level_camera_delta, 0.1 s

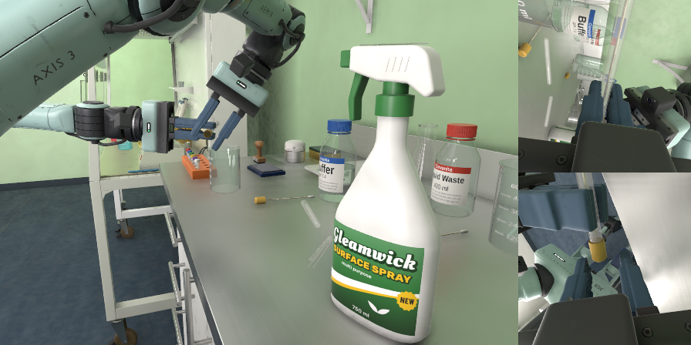R -91 97 635, -57 82 -3, 82 57 4, 32. L -97 95 698, 99 9 -5, 9 -100 0, 9. Camera 240, 0 25 97, 100 1 0

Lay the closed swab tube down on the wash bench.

R501497514 L500500500500500500491
